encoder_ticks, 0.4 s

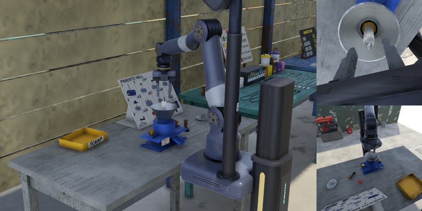R joints 15 23 82 0 74 33, 477 -115 259, 0 0 -100, -75 -67 0, 47. Torso joints 520. Base. Camera -799 1441 817, 62 -73 -29, -77 -64 -1
2223,2314,2983,2046,2895,2423,47,520,0,0,2048

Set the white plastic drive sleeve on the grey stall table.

2223,2347,3029,2046,2816,2423,47,520,0,0,2048
